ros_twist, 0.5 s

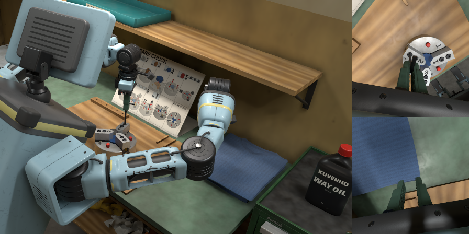R 600 -321 161, 0 -1 -100, -100 -1 0, 22. L 498 7 191, 0 0 -100, -80 -60 0, 6. Base. Camera -377 -901 893, 69 52 -50, 65 -75 11

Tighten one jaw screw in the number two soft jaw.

right_twist: {linear: {x: 0.000, y: 0.000, z: 0.000}, angular: {x: 0.00, y: 0.00, z: 0.00}}
right_gripper: {position: 0.022}
left_twist: {linear: {x: 0.002, y: 0.005, z: -0.002}, angular: {x: 0.01, y: 0.00, z: 2.25}}
left_gripper: {position: 0.000}
cmd_vel: {linear: {x: 0.000, y: 0.000}, angular: {z: 0.000}}
